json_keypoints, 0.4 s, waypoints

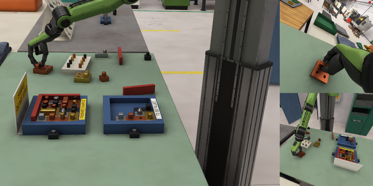R 528 -512 35, 0 1 -100, 57 -82 -1, 10, tips 16 34 124, 24 59 125, 7 60 125, -10 40 60. Base. Camera 1230 871 558, -62 -68 -39, -75 66 4
{"arm": {"points": [528.8, -513.5, 155.1, 519.8, -499.7, 35.2, 537.2, -524.5, 34.9], "thumb": [15.7, 34.2, 124.3], "index": [24.5, 59.5, 125.1], "middle": [7.3, 59.5, 125.3], "ring": [-9.9, 40.2, 59.6]}, "base": [0.0, 0.0, 0.000]}

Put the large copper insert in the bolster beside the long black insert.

{"arm": {"points": [528.7, -513.4, 185.1, 522.8, -503.9, 65.2, 534.2, -520.3, 65.0], "thumb": [18.3, 59.8, 114.1], "index": [22.0, 48.1, 120.7], "middle": [5.3, 47.3, 120.0], "ring": [-9.9, 42.0, 56.0]}}
